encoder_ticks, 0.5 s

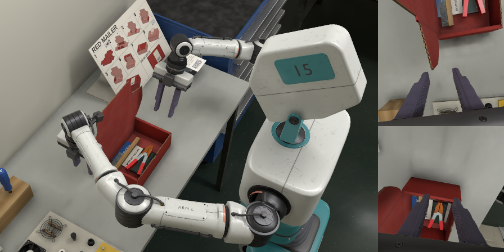R joints 71 39 -61 88 86 -91 -45, 526 -150 136, 4 33 -94, -100 0 -5, 45. L joints 96 26 -95 58 -81 83 -60, 624 193 154, 9 -11 -99, -100 2 -9, 45. Torso joints 392. Base. Camera -9 868 1477, 25 -58 -78, -89 -46 6
2853,2488,1358,3054,3028,1018,1533,45,3141,2345,962,2705,1124,2993,1364,45,392,0,0,2048

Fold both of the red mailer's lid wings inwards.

2848,2452,1459,2711,3147,1046,1206,45,3141,2345,961,2706,1123,2993,1365,45,392,0,0,2048
